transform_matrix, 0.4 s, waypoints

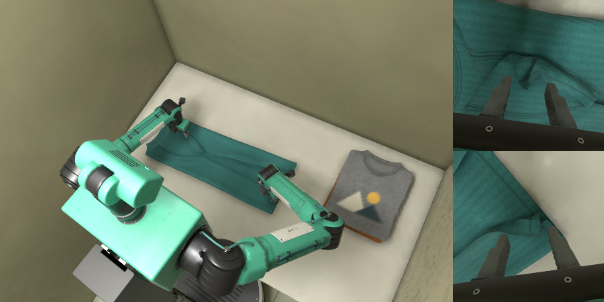R 485 -106 70, 0 0 -100, -39 -92 0, 50. L 509 409 70, 0 0 -100, 10 -99 0, 44. Base. Camera 6 -495 1792, 28 35 -89, 58 -80 -13
right matrix: 0.921 -0.389 0.003 0.485 -0.389 -0.921 0.000 -0.106 0.002 -0.001 -1.000 0.070; gripper: 0.050
left matrix: 0.995 0.105 0.000 0.509 0.105 -0.994 -0.004 0.409 0.000 0.004 -1.000 0.070; gripper: 0.044
base: 0.000 0.000 0.000

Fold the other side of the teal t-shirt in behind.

right matrix: 0.992 -0.126 0.003 0.468 -0.126 -0.992 -0.002 -0.105 0.003 0.001 -1.000 0.025; gripper: 0.042
left matrix: 0.994 0.105 0.005 0.503 0.105 -0.994 0.001 0.404 0.005 -0.001 -1.000 0.033; gripper: 0.041
